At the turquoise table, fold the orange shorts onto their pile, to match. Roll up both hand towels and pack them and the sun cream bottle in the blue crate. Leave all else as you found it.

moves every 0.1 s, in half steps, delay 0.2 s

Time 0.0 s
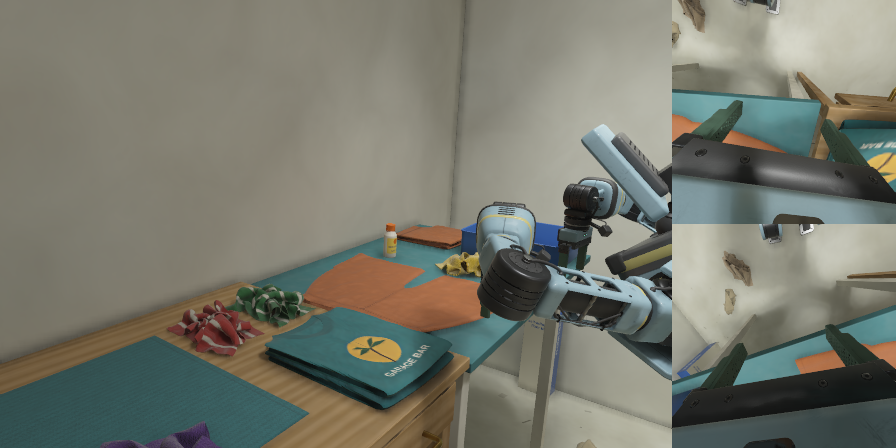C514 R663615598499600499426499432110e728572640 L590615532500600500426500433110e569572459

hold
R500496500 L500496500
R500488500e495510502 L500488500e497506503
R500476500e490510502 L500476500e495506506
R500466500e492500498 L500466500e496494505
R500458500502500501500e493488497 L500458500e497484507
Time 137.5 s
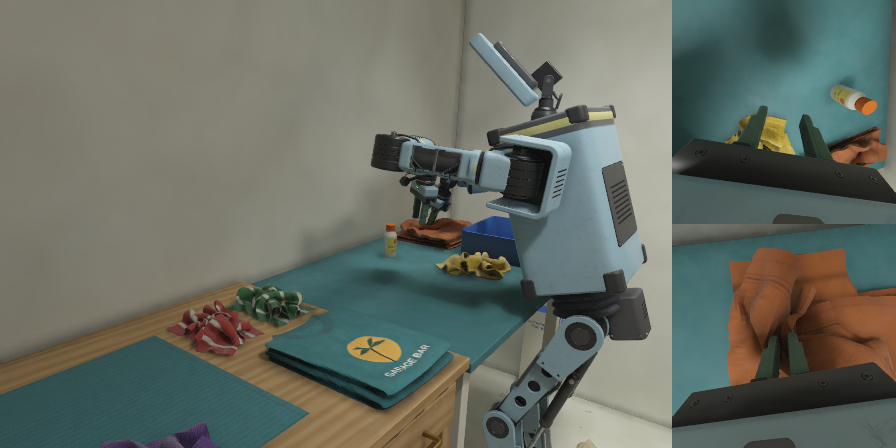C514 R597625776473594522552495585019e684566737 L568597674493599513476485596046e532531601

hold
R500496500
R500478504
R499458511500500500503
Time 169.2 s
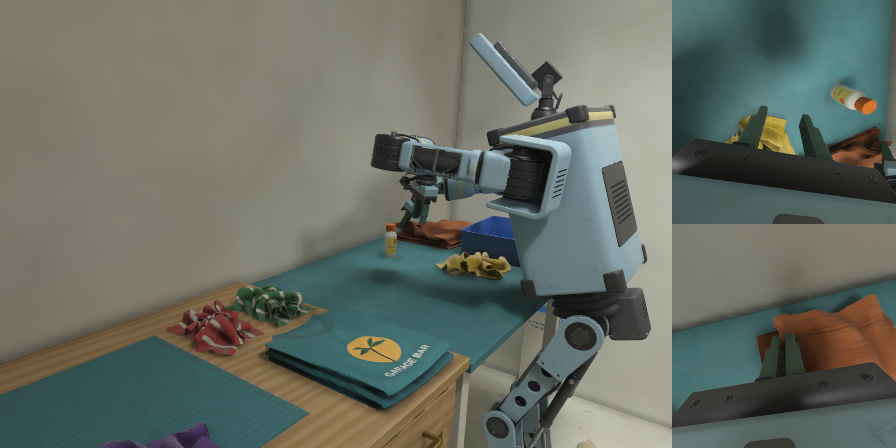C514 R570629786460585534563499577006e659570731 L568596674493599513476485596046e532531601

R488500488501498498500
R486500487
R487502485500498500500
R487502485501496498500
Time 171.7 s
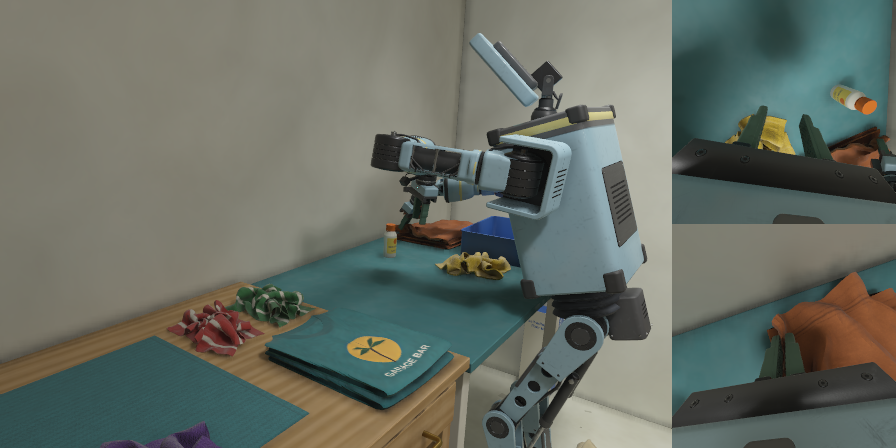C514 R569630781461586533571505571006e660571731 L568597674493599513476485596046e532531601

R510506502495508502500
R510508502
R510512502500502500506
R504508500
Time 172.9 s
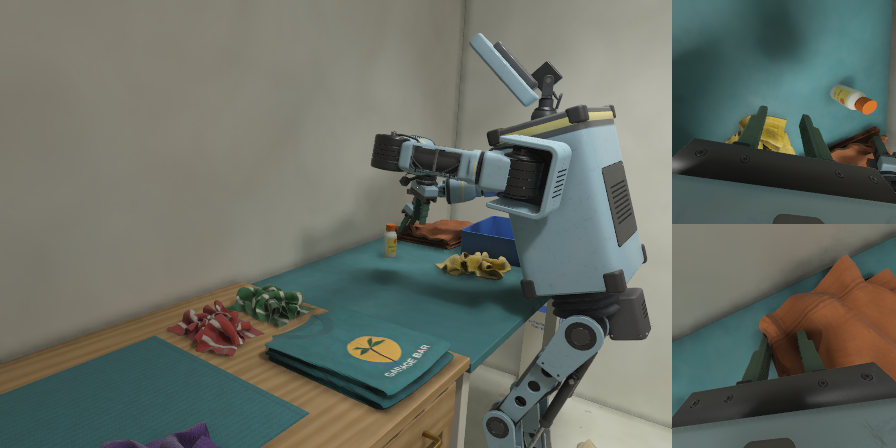C514 R571632781462587532575509566036e662573731 L568597674493599513476485596046e532531601

R516432494498500499503
R521432492496496494500
R529438489494490489500
R540442485493488486500
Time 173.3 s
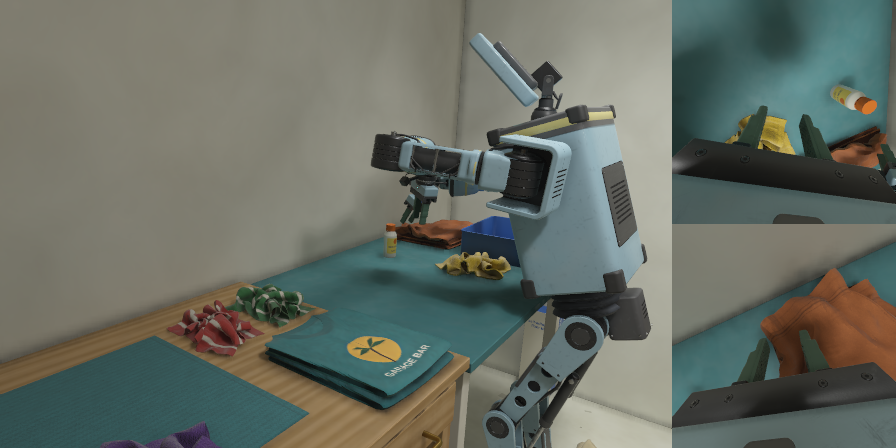C514 R574621780462587532575509566043e667569734 L568596674493599513476485596046e532531601

R548442482493490486505
R557444480494490484500
R563444478494488484500
R570442477493488486500
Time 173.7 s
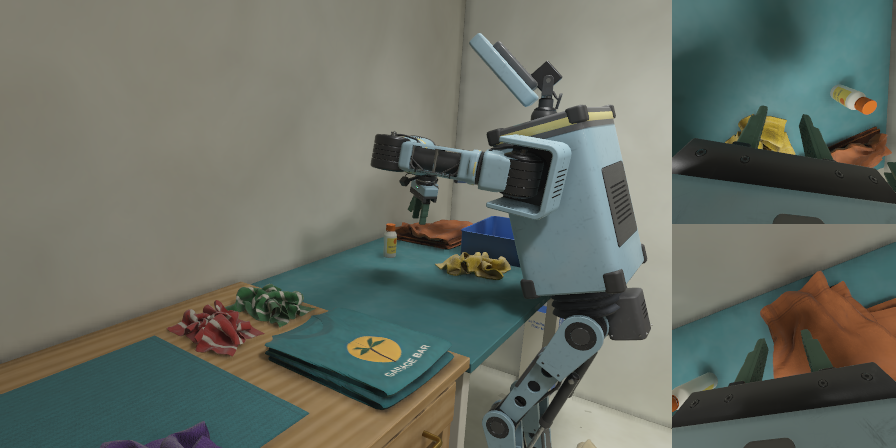C514 R582608777468591526570505571048e672562737 L568597674493599513476485596046e532531601

R572446478493490486500
R548468487495494491500
R516488494497498497503
hold
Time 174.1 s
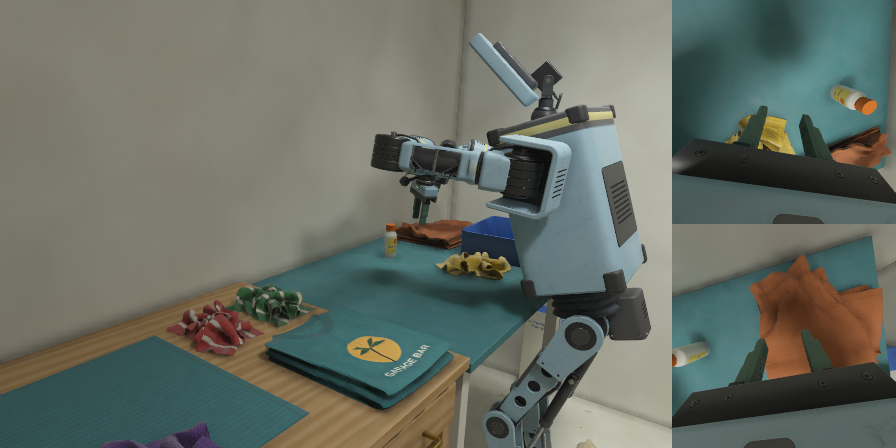C514 R598594772477595520564500577048e684556740 L568596674493599513476485596046e532531601

hold
hold
hold
R486530535506496505495
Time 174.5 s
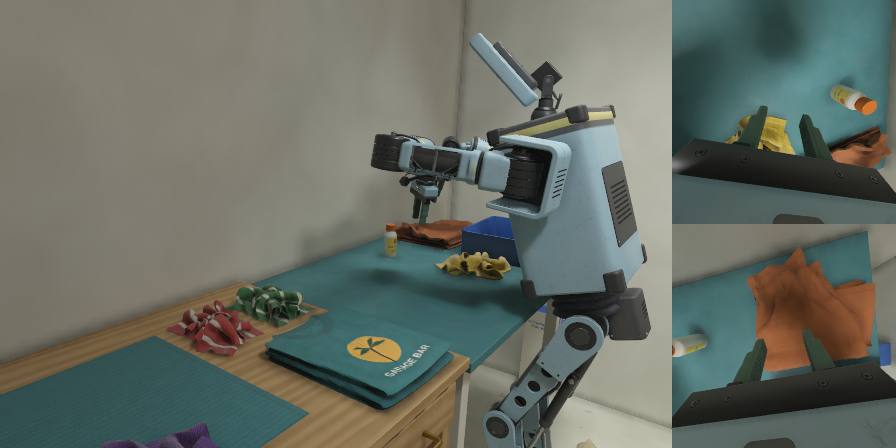C514 R598594772477596519564500577051e684556740 L568597674493599513476485596046e532531601

R472558571511494509490
R469572583513492510500
R470566581513492510496
R472560575515494511500
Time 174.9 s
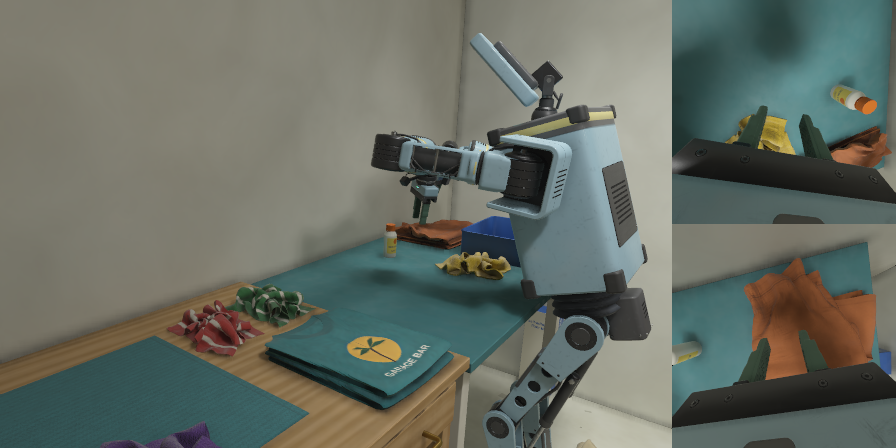C514 R596600779474594522562499578041e682558740 L568597674493599513476485596046e532531601

R475554570515494511496
R477552560515492511500
R479548550515492511495
R483542538515492511500
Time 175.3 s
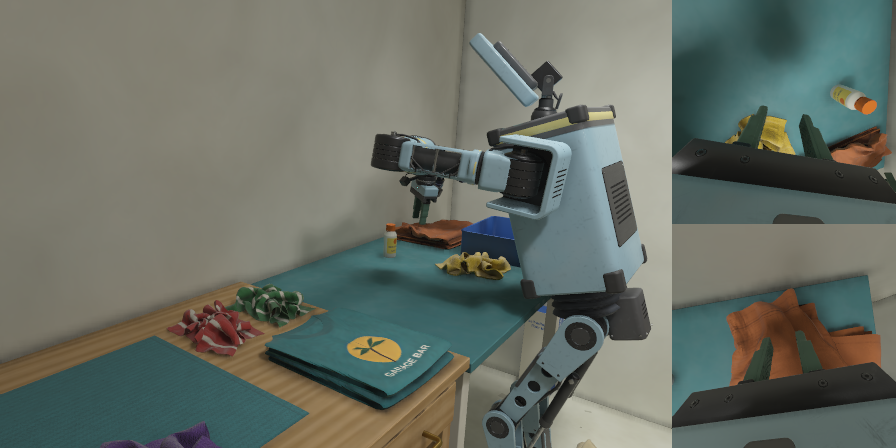C514 R589614796465589529558496582033e672564737 L568596674493599513476485596046e532531601

R485534528515494511500
R490532517510496507500
R493530510
R495528506
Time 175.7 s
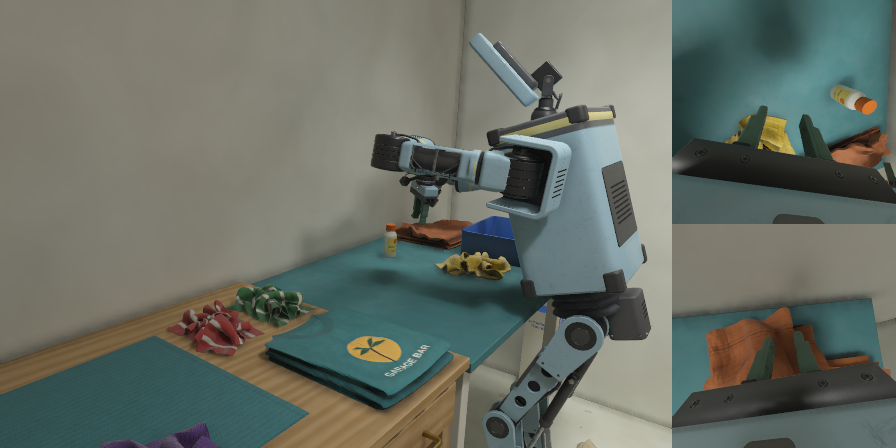C514 R586622803458583535554492584028e669567735 L568597674493599513476485596046e532531601

R498526505
R496524505
R498524504
R497520503
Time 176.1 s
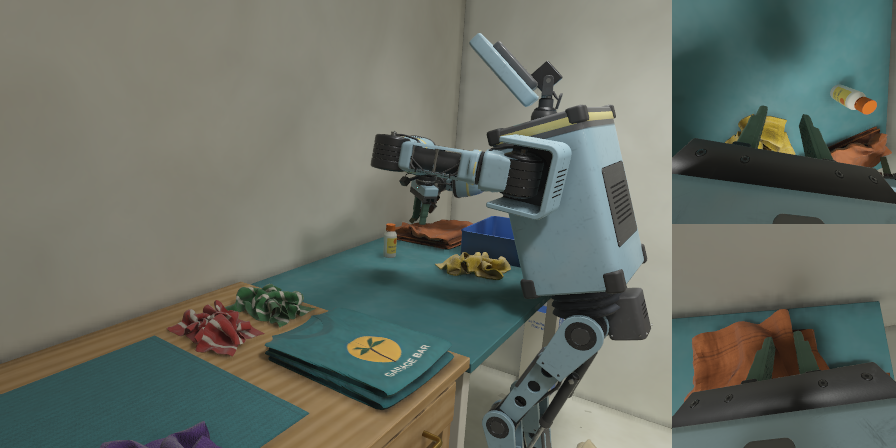C514 R585629805456582536553491584028e663569733 L568597674493599513476485596046e532531601

R498516504
R497510503
R499508502
hold
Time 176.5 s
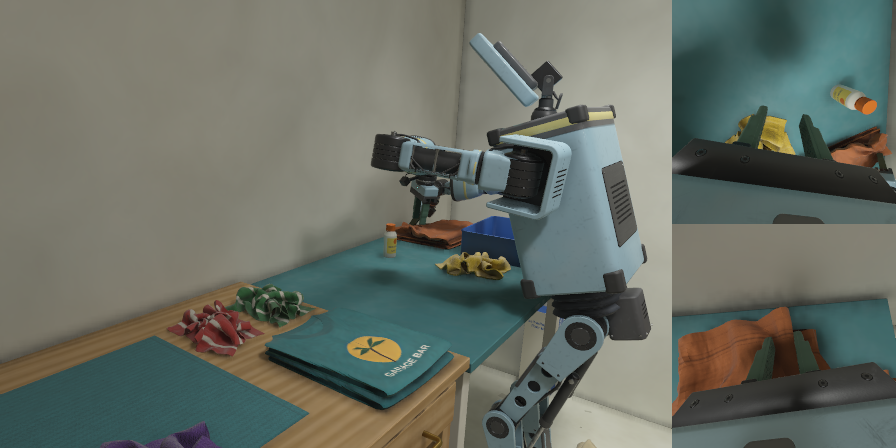C514 R584633806456582536553491584028e660570732 L568596674493599513476485596046e532531601

hold
R500502500
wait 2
R500500500500500500492
hold
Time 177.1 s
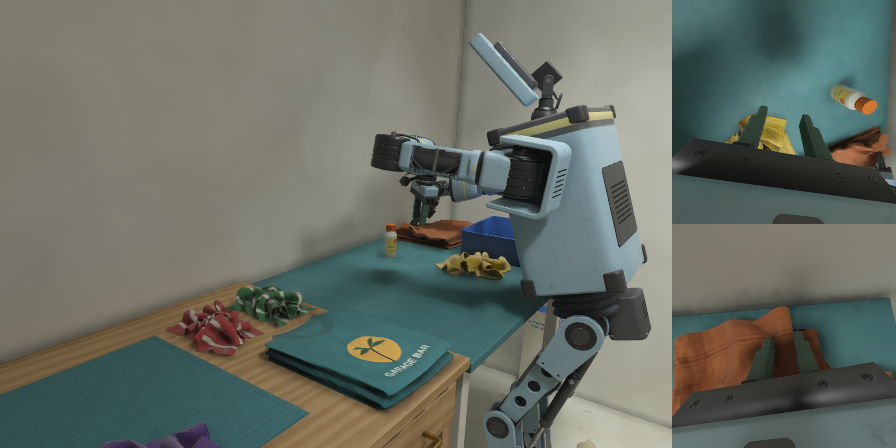C514 R584634806456582536553491584028e660570731 L568597674493599513476485596046e532531601

R500502500
hold
hold
R500500500500500500492
hold
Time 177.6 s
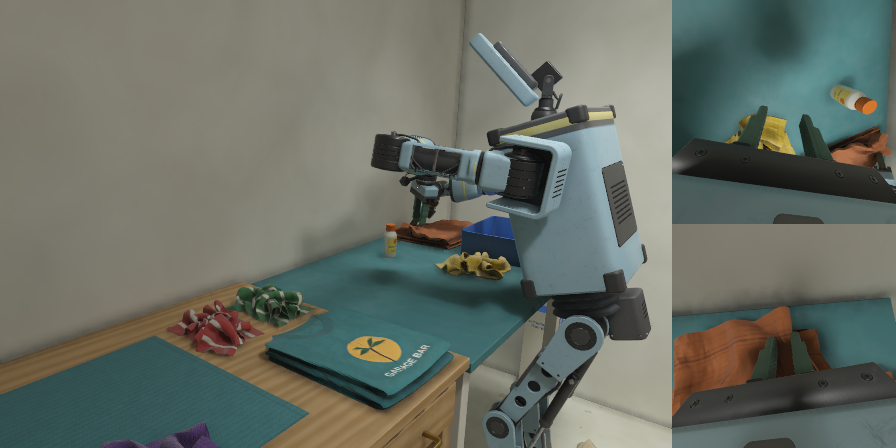C514 R584634806456582536553491584020e660570731 L568597674493599513476485596046e532531601

R500502500
hold
hold
R500500500500500500494
R500500500500500500494
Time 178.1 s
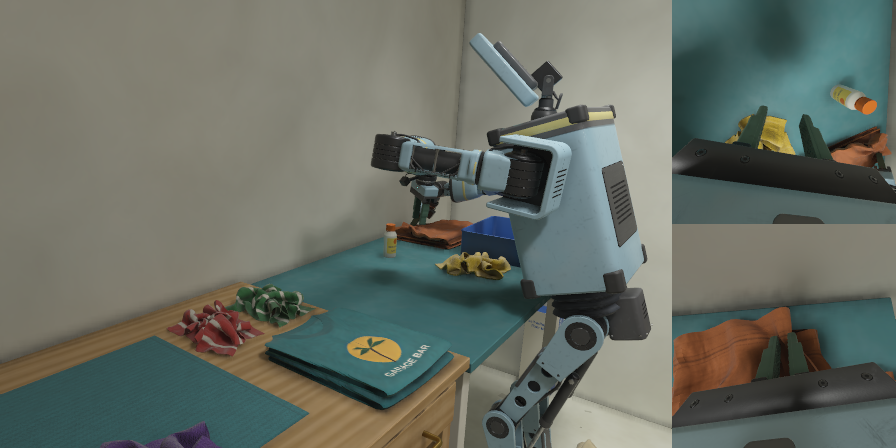C514 R584634806456582536553491584012e660570731 L568597674493599513476485596046e532531601

hold
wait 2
R499502502500500500490
hold
hold
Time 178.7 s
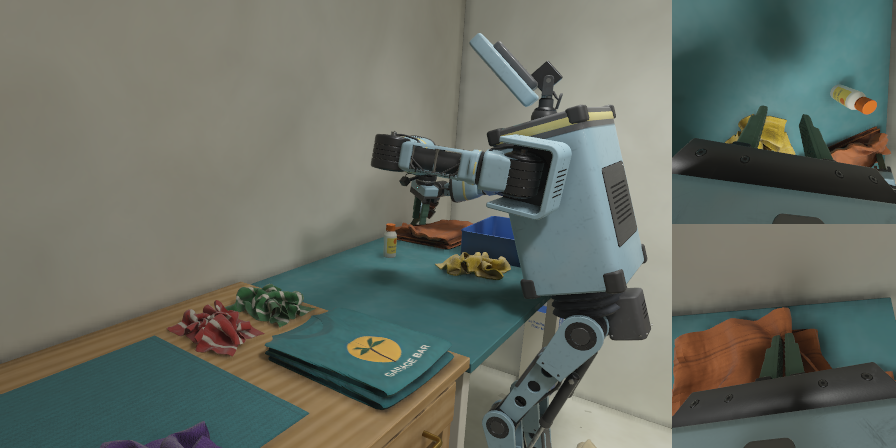C514 R584634806456582536553491584006e660570731 L568597674493599513476485596046e532531601

hold
hold
R505492502
R509482504
R511482505
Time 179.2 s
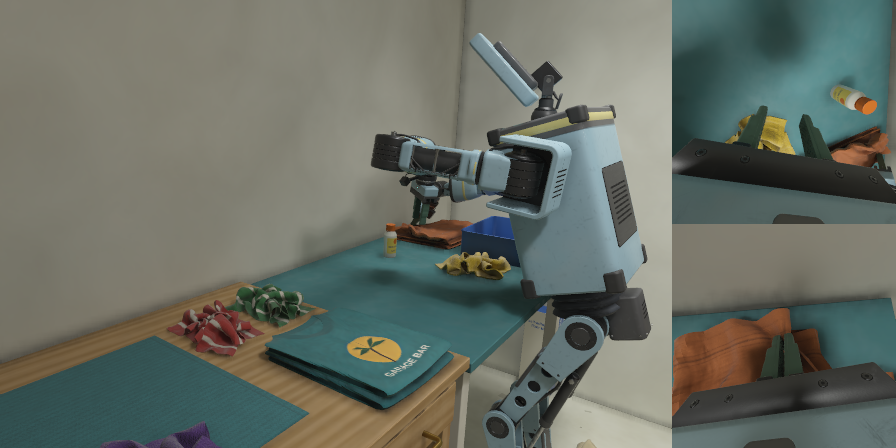C514 R584634806456582536553491584004e659570731 L568597674493599513476485596046e532531601

R511486505
R513492506497504501500
R515498507496508505500
R516500507495510506500
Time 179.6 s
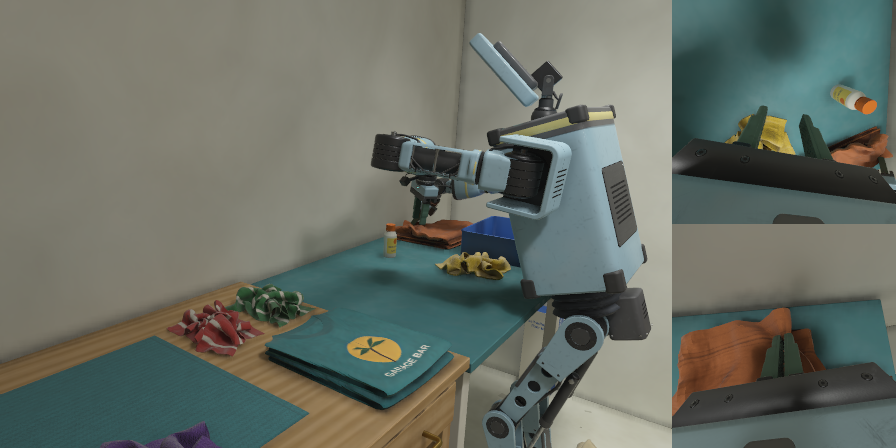C514 R586630807456582536554491584004e663569733 L568597674493599513476485596046e532531601

R518500508496510505500
R518500508496510505500
R520500509496508505500
R520500509496508505500
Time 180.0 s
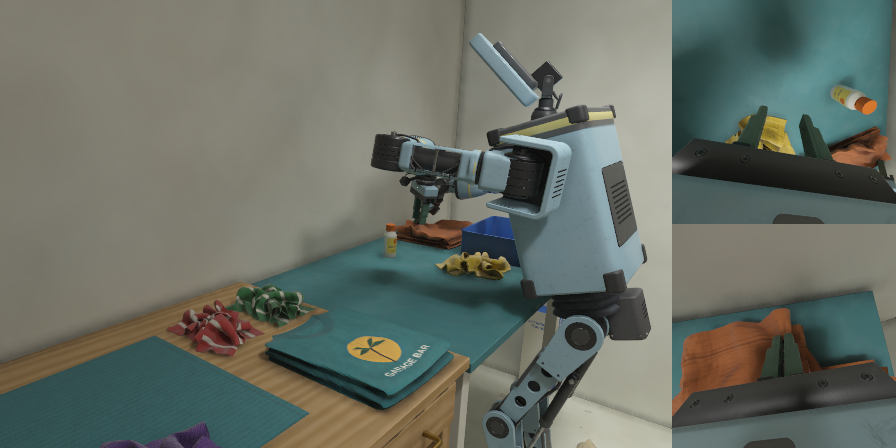C514 R590630808456582536560496580004e667569734 L568596674493599513476485596046e532531601

R518502508496510505500
R518502508496510505500
R518502508496510505500
R516502507496510505500
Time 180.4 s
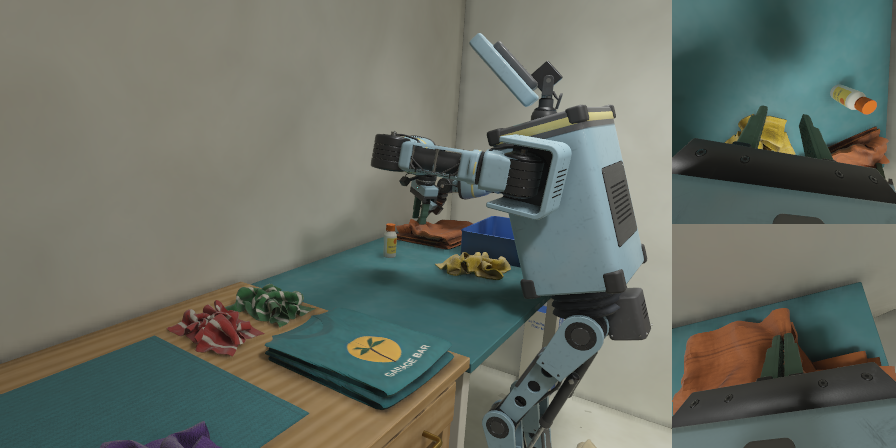C514 R593630810455582537564501576004e669570734 L568596674493599513476485596046e532531601

R513502506496510505500
R509500504496510505500
R505502502496508505510
R502504501497504503505
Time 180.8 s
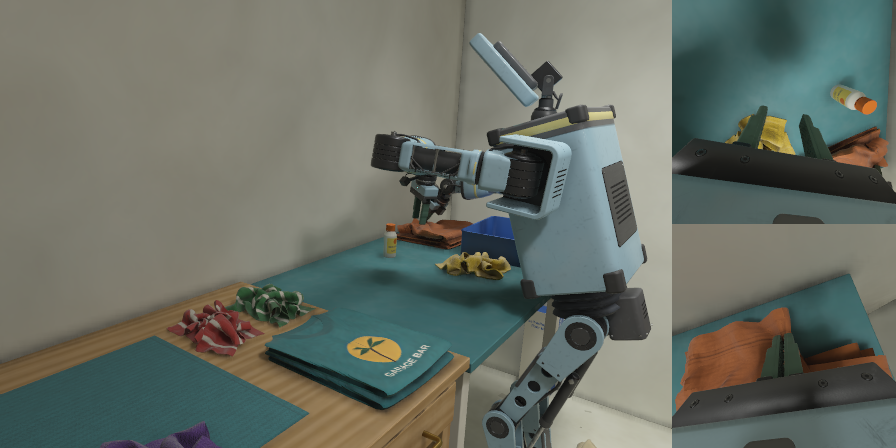C514 R597630812455581537570506571004e672570735 L568597674493599513476485596046e532531601

R500504500
R500504500500500500504
R500506500500500500516
R500508500
